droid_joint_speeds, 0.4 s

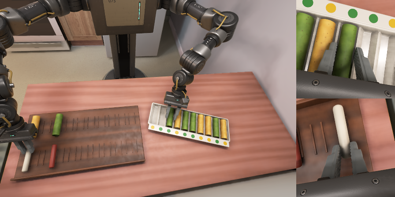R joints 100 45 -113 62 -51 2 -65, 729 -490 32, 50 -3 -87, -6 -100 0, 18. L joints 100 27 -110 91 -48 -14 -51, 688 150 36, 53 -23 -82, -40 -92 0, 32. Torso joints 654. Base. Camera 932 -93 725, -46 19 -87, 21 97 10

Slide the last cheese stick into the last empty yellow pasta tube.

[0.11, 0.05, 0.02, 0.11, -0.11, -0.02, 0.03, 0.87, 0.01, 0.00, 0.01, 0.00, -0.01, 0.01, 0.01, 0.71, 0.000, 0.000, 0.000, 0.000]
